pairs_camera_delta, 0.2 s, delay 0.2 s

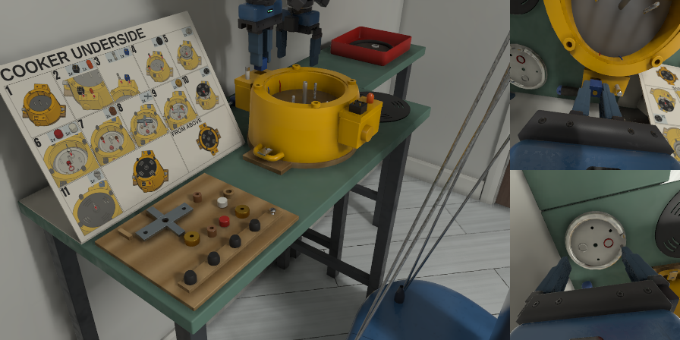R 114 -304 1299, 0 84 54, 78 33 -53, 94. L 12 -251 1085, 0 84 54, -62 42 -66, 21. Base. Camera 520, 0 -84 -54

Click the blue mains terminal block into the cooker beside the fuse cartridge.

R: position x=+0 y=+0 z=+0 | L: position x=-1 y=+3 z=+3 rotation rx=+0.1 ry=+0.0 rz=+0.0 grip=-20 | base forward=+0 left=+0 turn_left=+0.0
